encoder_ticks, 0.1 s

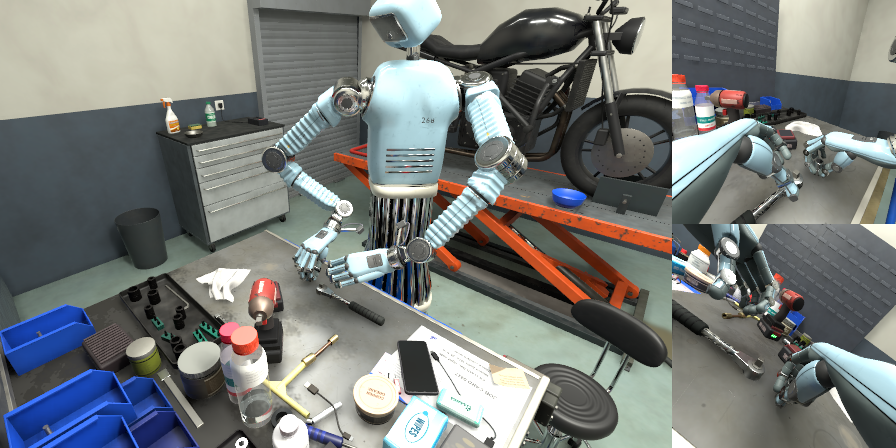R joints -14 54 -71 113 -49 -87 132, 191 -308 26, 16 -5 -99, 76 -64 16, 9, tips 15 82 125, 25 100 127, 7 114 129, -11 100 123, -28 103 106. L joints 72 11 -121 71 -143 -27 -98, 282 -209 108, -66 -20 -73, -26 96 -3, 46, tips 16 -58 128, 25 -120 127, 6 -120 127, -11 -121 123, -28 -124 106. Torso joints 658. Camera 1131 -253 702, -89 2 -46, 2 100 -1
1894,2660,1243,3332,1491,1053,3549,9,15,82,125,25,100,127,7,114,129,-11,100,123,-28,103,106,2862,2172,671,2860,415,1738,932,46,16,-58,128,25,-120,127,6,-120,127,-11,-121,123,-28,-124,106,658

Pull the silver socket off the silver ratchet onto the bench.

1896,2650,1244,3310,1492,1064,3556,0,19,100,116,23,89,123,6,95,124,-11,100,122,-28,103,106,2874,2177,670,2868,417,1734,939,46,16,-58,128,25,-120,127,6,-120,127,-11,-122,123,-28,-124,106,658
